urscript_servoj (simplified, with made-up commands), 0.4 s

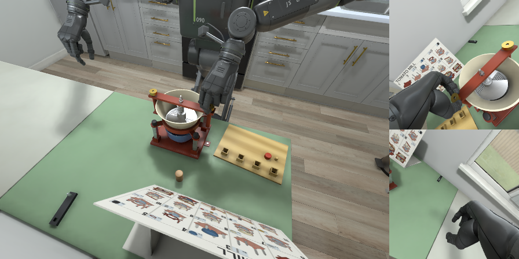R joints 98 89 -87 125 71 -67 41, 413 -375 230, 0 0 -100, 100 -1 0, 16, tips 15 25 124, 15 69 125, 7 44 74, -10 40 66, -21 39 60. L joints 124 38 -125 121 63 -53 81, 466 115 203, 0 0 -100, -97 22 0, 16, tips 18 -31 123, 24 -60 125, 6 -63 125, -10 -43 56, -22 -42 51. Torso joints 272. Base. Camera 866 191 562, -62 -19 -76, -32 95 3
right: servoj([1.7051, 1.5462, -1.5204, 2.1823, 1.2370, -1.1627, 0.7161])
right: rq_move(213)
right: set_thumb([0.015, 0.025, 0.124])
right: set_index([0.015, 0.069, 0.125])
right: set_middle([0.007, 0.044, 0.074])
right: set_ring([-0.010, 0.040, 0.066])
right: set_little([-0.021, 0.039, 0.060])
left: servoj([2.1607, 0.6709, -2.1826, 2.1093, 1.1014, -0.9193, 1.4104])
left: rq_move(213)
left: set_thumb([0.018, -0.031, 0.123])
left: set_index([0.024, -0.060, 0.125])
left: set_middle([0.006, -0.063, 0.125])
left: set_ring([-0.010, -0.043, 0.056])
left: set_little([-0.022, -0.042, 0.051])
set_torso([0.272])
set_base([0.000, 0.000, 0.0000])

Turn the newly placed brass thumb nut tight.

right: servoj([1.7055, 1.5468, -1.5201, 2.1815, 1.2382, -1.1623, 0.7146])
right: rq_move(212)
right: set_index([0.016, 0.068, 0.125])
right: set_middle([0.006, 0.044, 0.074])
left: servoj([2.1078, 0.7852, -2.1533, 1.9816, 1.5493, -0.6169, 0.3917])
left: rq_move(254)
left: set_thumb([0.010, -0.044, 0.119])
left: set_index([0.022, -0.055, 0.123])
left: set_middle([0.006, -0.057, 0.122])
left: set_ring([-0.011, -0.043, 0.056])
left: set_little([-0.022, -0.041, 0.051])
